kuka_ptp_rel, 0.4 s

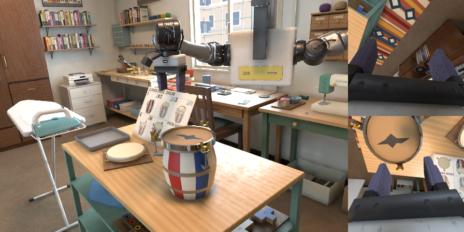R joints 104 22 -97 56 -78 96 40, 673 -194 381, 0 0 -100, -10 -99 0, 59. L joints 25 115 -17 133 113 -83 33, 292 427 374, 0 0 -100, 0 100 0, 94. Torso joints 392. Base. Camera 1433 201 536, -85 -44 -29, -44 89 -7

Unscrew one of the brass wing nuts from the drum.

R: PTP_REL {A1 -3.70, A2 1.35, A3 -2.26, A4 -2.67, A5 -0.72, A6 -4.39, A7 33.26}
R: GRIP(52.0)
